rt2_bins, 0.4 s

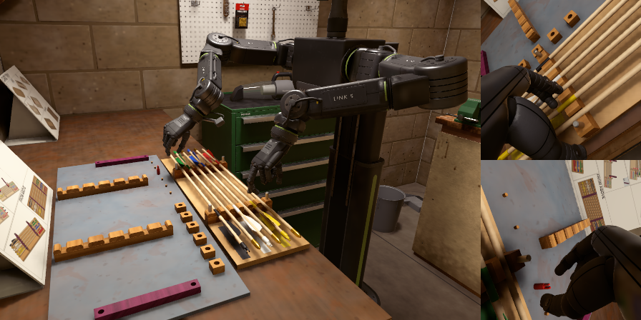R 618 -17 88, 15 -34 -93, 93 37 2, 14, tips 13 20 105, 13 58 105, 5 37 63, -8 34 55, -17 33 50. L 468 295 83, -18 1 -98, -98 0 18, 60, tips 12 -9 105, 20 -87 105, 5 -75 105, -8 -34 56, -18 -32 50. Base. Camera 867 956 445, -41 -84 -36, -90 43 1

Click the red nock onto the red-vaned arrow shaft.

0 153 113 126 109 125 147 228 128 128 128 128 127 128 129 128 127 127 128 128 128 128 128 137 100 127 127 104 127 93 128 125 128 128 128 128 128 133 128 128 128 128 128 128 128 128 128 128
